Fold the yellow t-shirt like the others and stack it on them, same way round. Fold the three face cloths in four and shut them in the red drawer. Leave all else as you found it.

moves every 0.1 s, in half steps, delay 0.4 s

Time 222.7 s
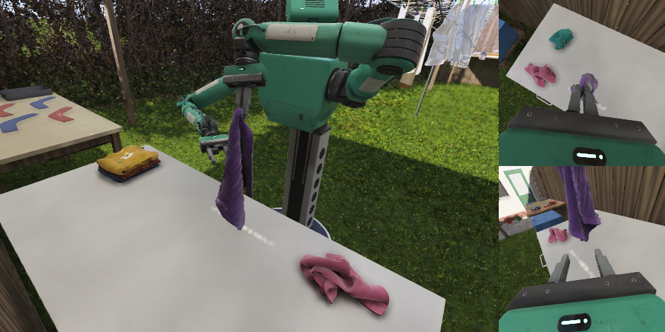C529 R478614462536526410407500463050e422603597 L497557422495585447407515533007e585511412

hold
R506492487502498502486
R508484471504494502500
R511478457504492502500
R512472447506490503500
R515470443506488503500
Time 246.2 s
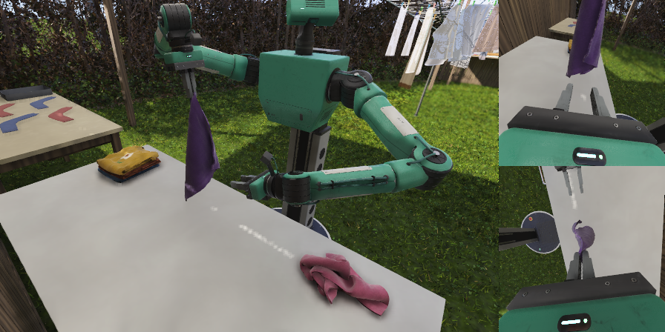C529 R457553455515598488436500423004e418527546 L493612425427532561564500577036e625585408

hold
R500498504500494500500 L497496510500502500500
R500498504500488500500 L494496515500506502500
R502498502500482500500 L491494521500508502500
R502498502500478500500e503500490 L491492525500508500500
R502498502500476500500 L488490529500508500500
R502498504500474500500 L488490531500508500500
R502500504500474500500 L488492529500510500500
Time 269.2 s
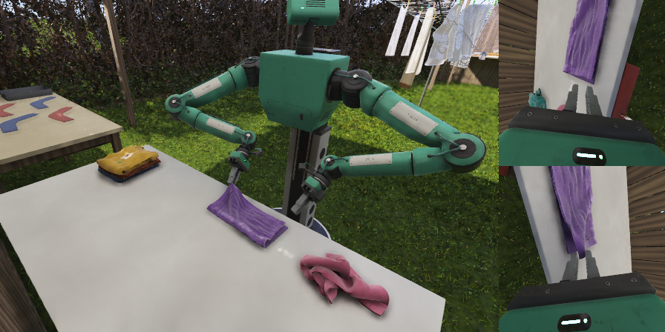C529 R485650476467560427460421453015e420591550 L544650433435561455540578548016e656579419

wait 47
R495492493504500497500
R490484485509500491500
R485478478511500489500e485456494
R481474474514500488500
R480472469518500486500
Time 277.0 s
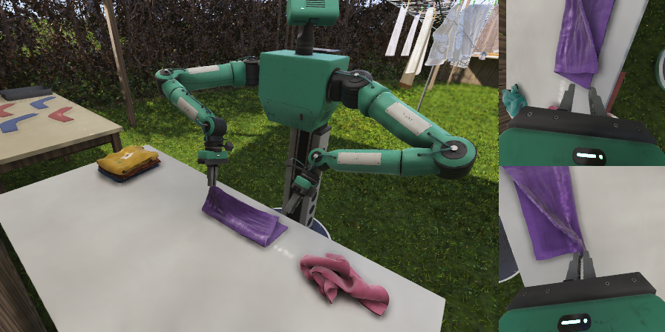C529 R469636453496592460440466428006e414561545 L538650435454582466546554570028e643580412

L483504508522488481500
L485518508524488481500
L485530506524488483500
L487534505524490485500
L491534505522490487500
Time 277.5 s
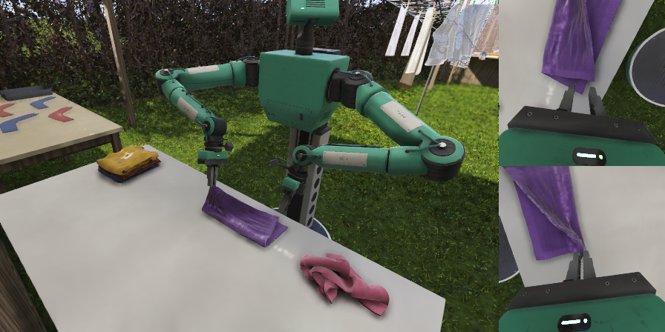C529 R469636453496592460440466428006e414561545 L534650436472594481545531584028e632578407

L493528505515492490500
L496520503511494493500
L498510504506496497500
hold
hold
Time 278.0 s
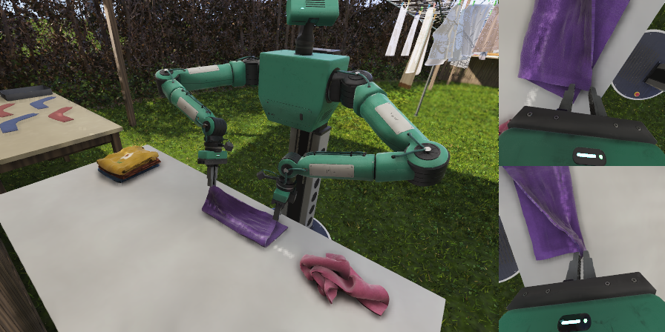C529 R469636453496592460440466428006e414561545 L530659437488599500539505592028e622580405

hold
hold
hold
L502498500
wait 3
L495502505497500492500
L491506509496500485500
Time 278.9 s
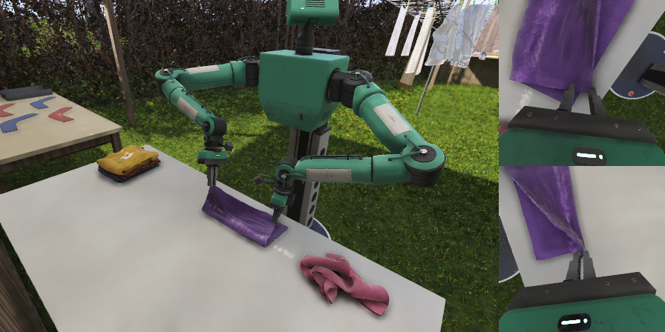C529 R469636453496592460440466428006e414561545 L530661438490599503537500593028e620582406

L491504507497500490500
hold
hold
hold
hold
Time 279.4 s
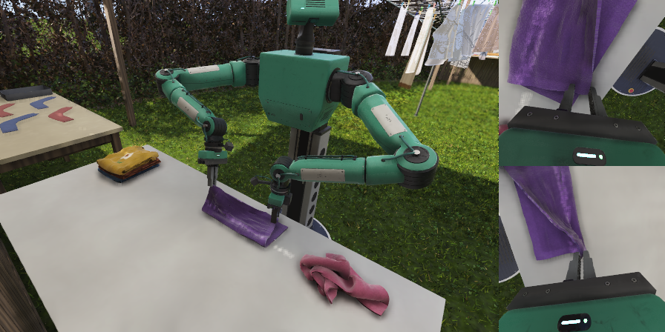C529 R469636453496592460440466428006e414561545 L528662438497600502537500593028e615583405

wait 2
L502500502
L502502502
R502498502 L502502502
L500502502
L500502502
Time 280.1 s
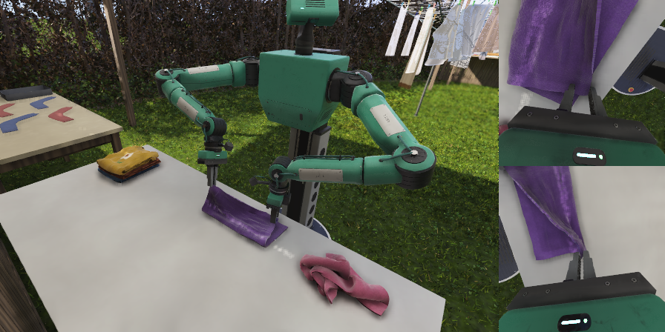C529 R469636453496592460440466428006e414561545 L528662438497600501537500593028e614583405

L500502502
L502502502498500500494
L502502504
L503500506500500500490
L503500506502500500495
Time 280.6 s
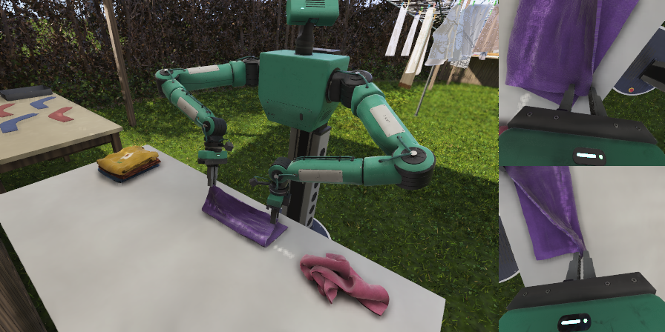C529 R469636454496592460440466428006e414561545 L528663439497600501537500593028e614583405

L503502508500500500492
L505502511500500500491
L505500511500502500492
L503502508500500500495
hold
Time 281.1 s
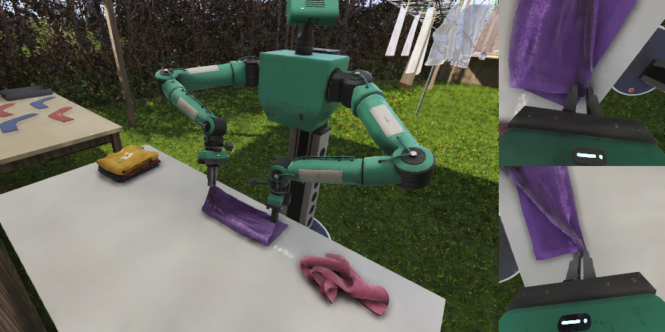C529 R469636454496592460440466428006e414561545 L529663439497600501536500593017e614584405

hold
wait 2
L502480496497504506500
L503464492493510511500
L501456492492512513500
L501458494492510513500
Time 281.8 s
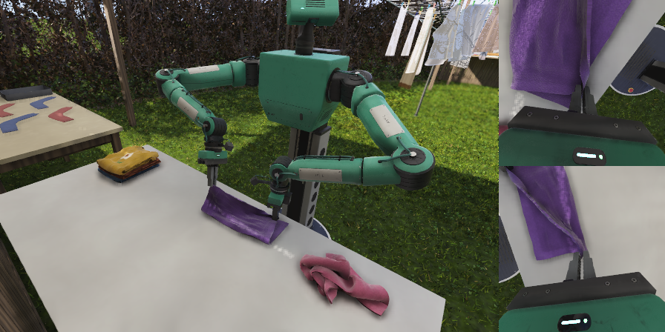C529 R469636454496592460440466428006e414561545 L529663441497600501537500593005e614584405

L500472496
hold
hold
L500498502
L500496500
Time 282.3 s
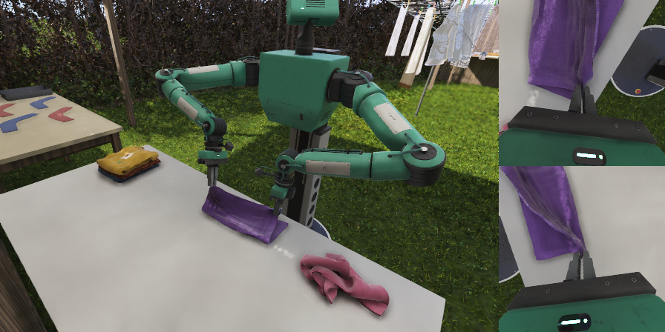C529 R469636454496592460440466428006e414561545 L530655439488599496543509590005e620580405

R498496500502500498500 L497490494500502502500
R496496498 L492482485500506504500
R493494495504500497500 L489472476502508504500
R491494493507500495500 L487466470502510504500
R491494491507500495500 L486462466502510504500
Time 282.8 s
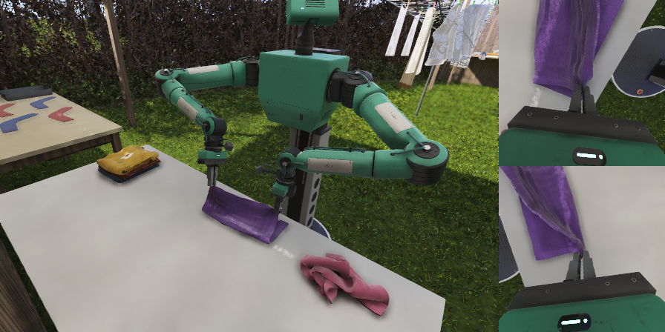C529 R469636453496592460440466428006e414561545 L530653438487599496543509590005e621579405

R491494493505502495500 L484464464502510504500
R491492493505502495500 L481466461501512506500
R489492493507500495500 L481466461501512506500
R491494493507498495500 L481470459502510504500e497480496
R491494493507500495500 L479474457502508504500
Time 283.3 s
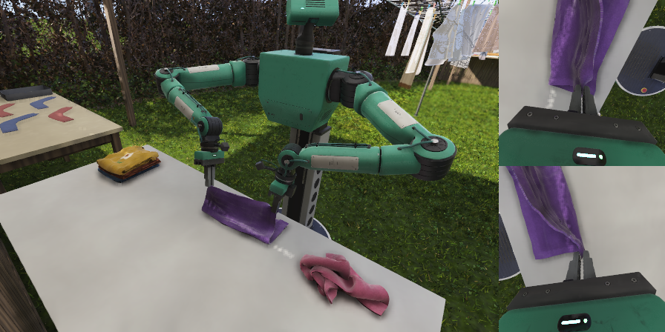C529 R467635451499594465439472426006e415560544 L526646431483599498550510586005e623575404

R489494493506500497500 L479478457502508502500
R489492491506500497500 L477480457502506502500
R491492491507500495500 L477484455502506502500
R491494493505500495500 L477486455500506502500
R491494493505500495500 L479488459500506502500
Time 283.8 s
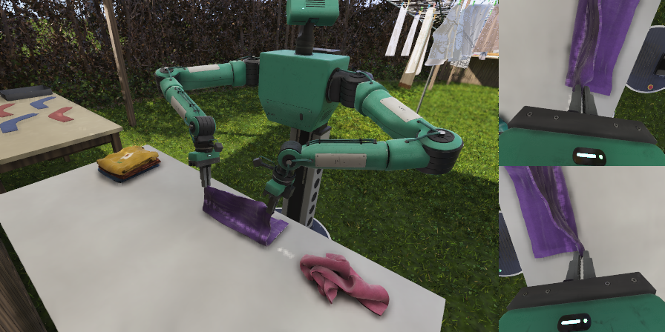C529 R464634449504595471437480425006e415559543 L521638419479598502557511581005e624570403

R491494495504500497500 L480488463500506502500
R494494497504500497500 L485490472500504502500
R496496498 L490492481500504502500
R498498500 L495494489
L498496498
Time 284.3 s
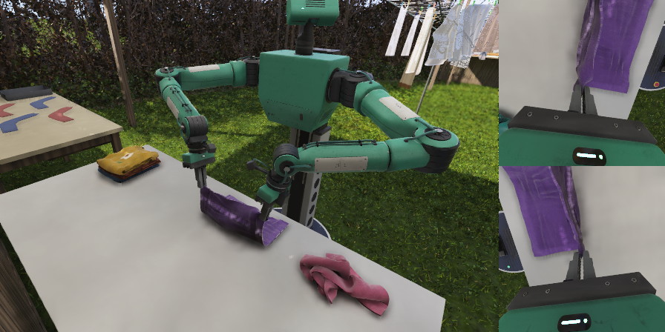C529 R461632446509597476436487424006e416559541 L514634407478597505562510578005e620569403

hold
hold
hold
hold
hold
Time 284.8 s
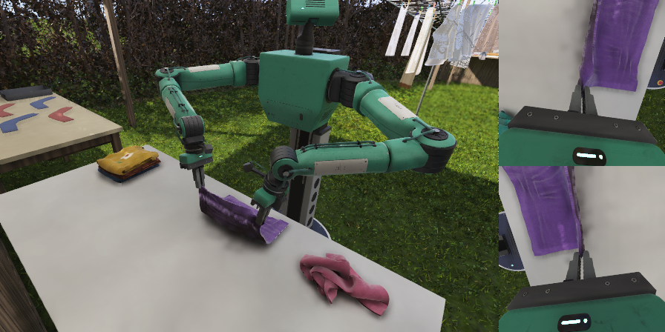C529 R460632445510597478436490424006e416559540 L512633401477597506564511576005e618569402

R507502511498500502500 L507502511498500502500
R513506522493500505500 L516506520493500505500e518496502
R521510529491500509500e495494511 L523510529489500509500
R524514533489500511500 L526510531487500508500
R526516533486500512500 L528516534487500510500
R526520535484500514500 L528518534484500512500
R524522535482500516500 L528520536482500514500
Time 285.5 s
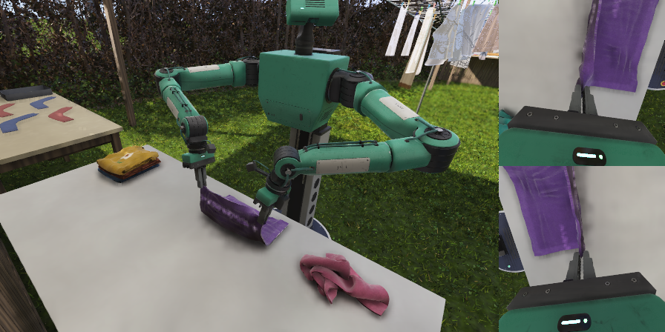C529 R462633447508597475437485424006e416559542 L514634404474596503564515576005e620568403

R524524533482500516500 L526520533482500516500
R524524533482500516500 L526522533482500516500
R524524533480500516500 L526524531480500516500
R522528533480500516500 L524524531480500518500
R520530531480500516500 L522526531480500518500
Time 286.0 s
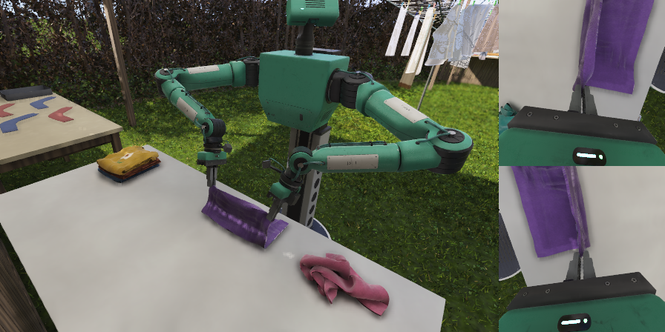C529 R469638456495592461440466428006e414561546 L521639413463592489561533572004e632571406

R521530527480500516500 L523530527480500516500
R519532526480500518500e510548501 L521532525478500515500
R519534524480500518500 L519532522478500517500
R517534522480500516500 L519532522480500518500
R515532522482500514500 L518532520482500514500
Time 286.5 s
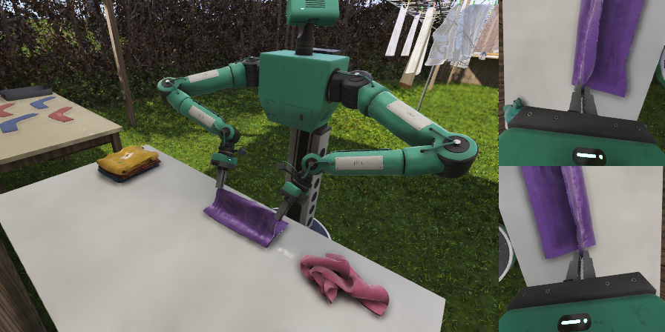C529 R476647465481580443447443437006e415575549 L529648422448580471553557563004e644579412

R513528522484500514500 L516528518482500512500
R512522518487500510500 L512522516487500510500
R508516513491500507500 L509516511489500509500
R503508506495500505500 L505506507
L502500504
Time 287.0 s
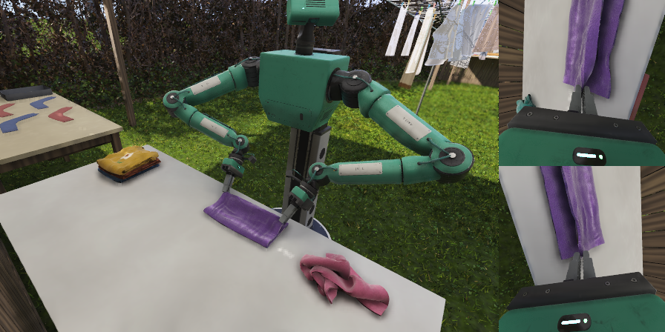C529 R480656470471567432456427448006e418587550 L533656427438567460544573553004e648586417

hold
hold
R500498504500500500518 L500498502500500500520
hold
hold
hold
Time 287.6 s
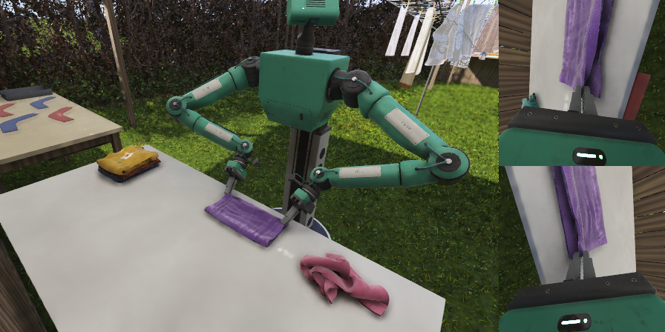C529 R481659472467561428460422452006e421593550 L535659429435561455540578548004e650590419

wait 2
R502498504 L504496502
R506488513e496492498 L511486509
R509476523 L518476516
R515468530 L528470521
R514468534 L529470524
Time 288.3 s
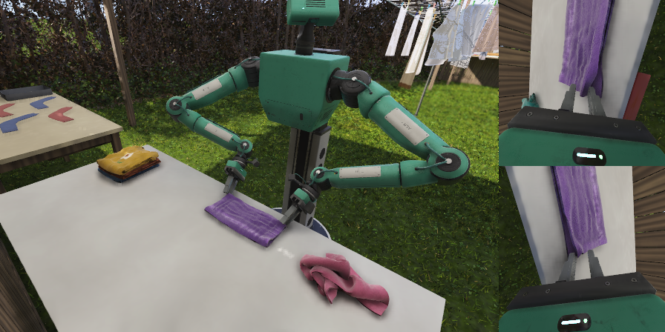C529 R481659472467561428460422452024e421593550 L535659429435561456540578548024e651590419

R509480523 L518480514
L505492505
hold
hold
L518500502498498500516
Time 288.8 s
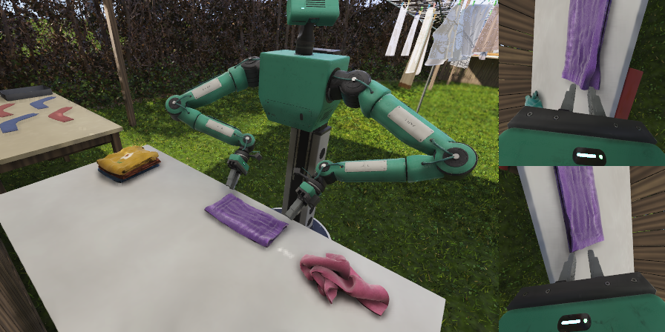C529 R484653478468561428460422452024e420592551 L541653433435561456540578548024e656586421

L538502503498496498500
L554504503498496496500e531472512
L564506500498496496500e536464516
L572506501497494496500e542462521
L574510501497492496500
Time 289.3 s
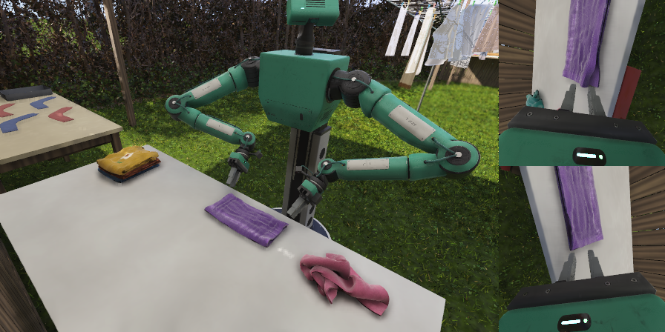C529 R484653479468561428460422452024e420592552 L544653433436561455540578548036e659584422

L573516499497492496500
L571524497497494494500
L565536494499494494500
L557546493499494494500
L551554494497494494500
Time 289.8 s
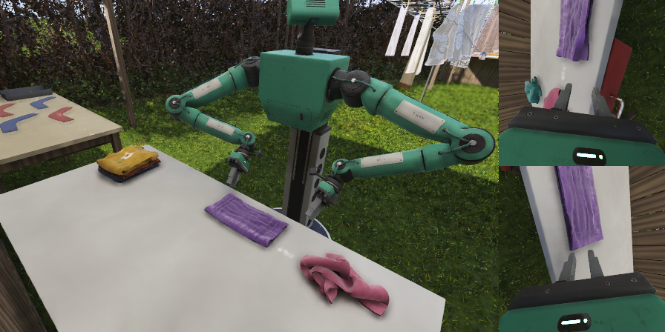C529 R485652479467561428460422452024e420592552 L561655433440563450541577549040e668576427

L543558493497494496500
L537556492498494496500
L535550494498494496500
L527538497498496496500
L518528498
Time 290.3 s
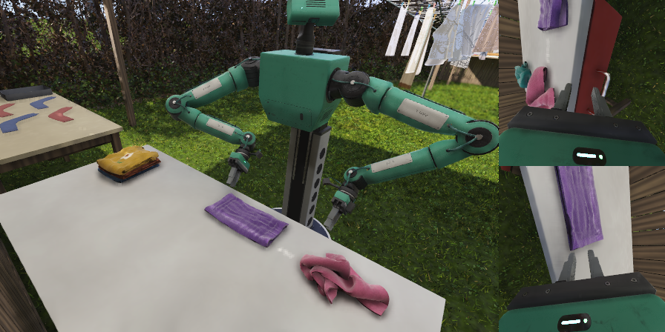C529 R485653479467561428460422452024e420592552 L578666431447565445542576549040e673572430

L510514499500498498500
hold
hold
hold
hold
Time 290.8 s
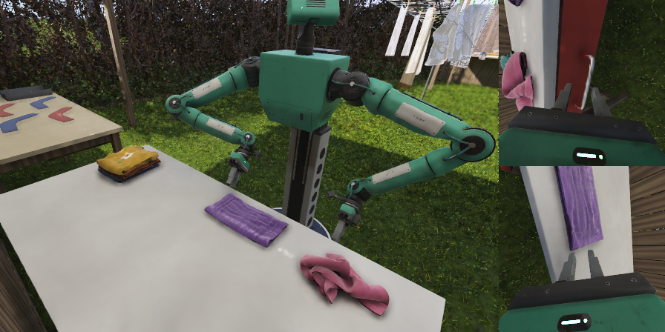C529 R485652479467561428460422452024e420592552 L586679429451566443542576550040e672577431

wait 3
L493510493
L486524484
L484530480
L486530480e477524489
L486530482
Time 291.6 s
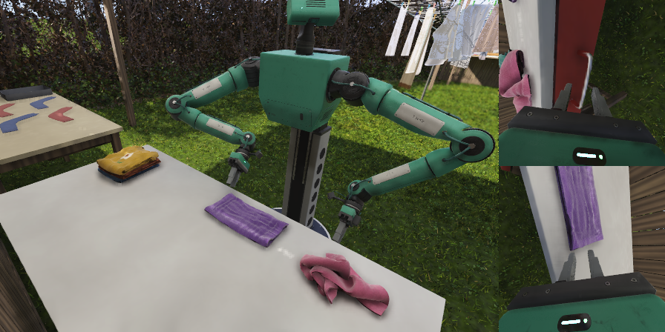C529 R485652479467561428460422452024e420592552 L586681428452566442542575551040e671578430

L488526482
L493516489
hold
L500498502
L500496504500500500460
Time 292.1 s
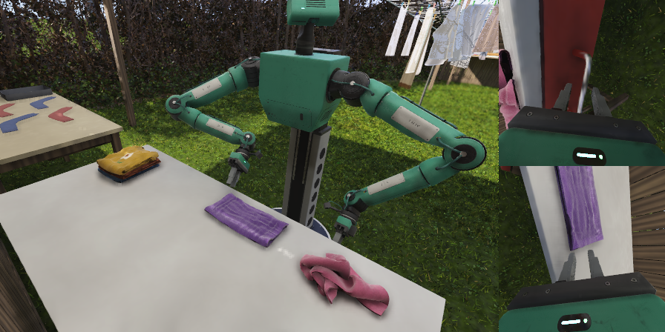C529 R485653479468561428460422452024e420592552 L582689423452566442542575550040e667583428

hold
L500498502
hold
L500500502498500500500
hold
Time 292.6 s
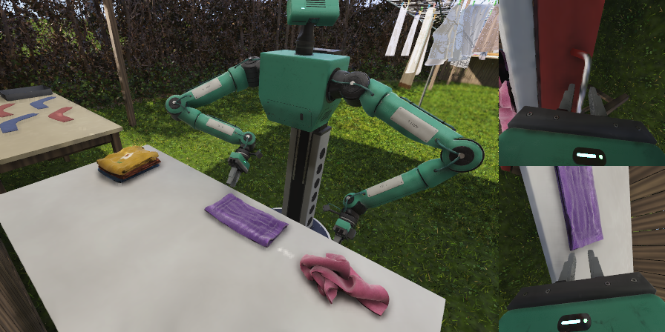C529 R485652479467561428460422452024e420592552 L582690422452566443542575551018e666585428

hold
L502500502
L503500504
L505500509
L509500511
L512500516
L514500520
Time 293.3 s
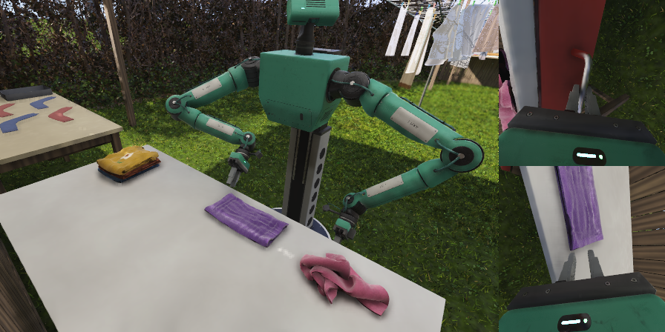C529 R484653479467561428460422452024e420592552 L582690422452566442542576551012e666585428

L515500522
L517500522
L517500524
L517500522
L517500522
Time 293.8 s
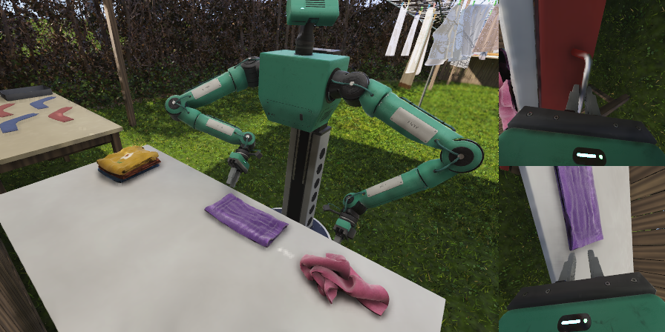C529 R484653479467561428460422452024e420592552 L582690422451565442541576550012e666585428

L517500522
L516500520
hold
hold
hold
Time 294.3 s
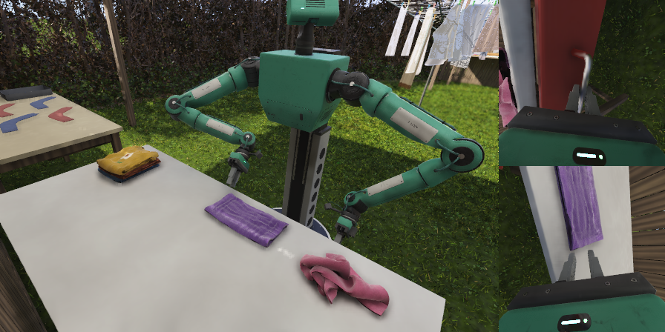C529 R484653479468561428460422452024e420592552 L584690425451565441541576550012e667585429

L516500520
L521500527
L526500533
L530500538
L533500542
L539500547
